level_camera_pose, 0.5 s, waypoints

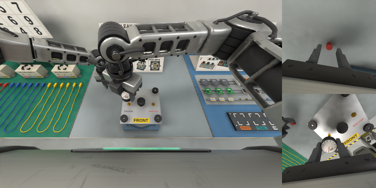R -55 318 191, 0 100 0, 87 0 -49, 42. L -189 479 355, 0 100 0, 100 0 0, 44. Base. Head 0 58. Camera 522, 0 85 53, 100 0 0
R486579298500600500587500451042 L453620339500600500600500500044 B500500500 E500500

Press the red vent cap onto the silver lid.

R486588298500600500587500451032 L453626339500600500600500500004
